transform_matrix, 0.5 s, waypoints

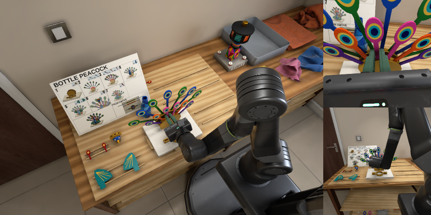R 432 259 152, 94 -7 -34, -1 -98 18, 9. Base. Camera 62 513 944, 46 -27 -85, -48 -88 2
matrix: 0.344 -0.007 0.939 0.432 0.164 -0.984 -0.068 0.259 0.924 0.178 -0.338 0.152; gripper: 0.009
base: 0.000 0.000 0.000

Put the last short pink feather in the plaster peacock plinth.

matrix: 0.344 -0.007 0.939 0.432 0.157 -0.985 -0.065 0.259 0.926 0.170 -0.338 0.151; gripper: 0.023
